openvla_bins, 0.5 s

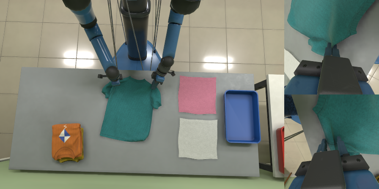R -170 -88 1468, 0 17 99, 17 97 -17, 36. L 73 -52 1446, -34 65 68, -6 -74 67, 6. Base. Camera 1452, 1 -17 -99

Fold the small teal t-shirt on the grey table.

128 128 130 128 128 128 74 128 128 128 128 128 128 11 128 128 128
